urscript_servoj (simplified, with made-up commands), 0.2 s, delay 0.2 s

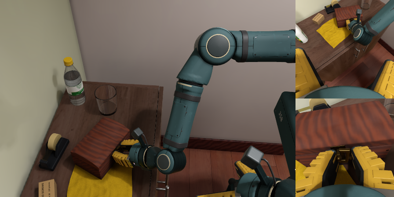R joints -3 85 19 84 39 -77 138, 676 -5 841, 83 -36 -43, -40 -92 0, 21. L joints 18 -1 -6 145 88 28 23, 423 229 1120, 66 -46 -60, -66 -74 -15, 87. Torso joints 169. Camera 527 502 1628, 8 -69 -72, -99 -12 0
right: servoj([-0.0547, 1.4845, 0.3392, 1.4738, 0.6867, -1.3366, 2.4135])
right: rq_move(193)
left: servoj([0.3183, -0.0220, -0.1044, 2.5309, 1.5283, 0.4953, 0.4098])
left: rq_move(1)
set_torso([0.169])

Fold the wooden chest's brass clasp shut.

right: servoj([-0.1035, 1.5059, 0.3085, 1.4114, 0.7946, -1.3617, 2.2183])
right: rq_move(239)
left: servoj([0.3174, -0.0208, -0.1035, 2.5296, 1.5287, 0.4939, 0.4110])
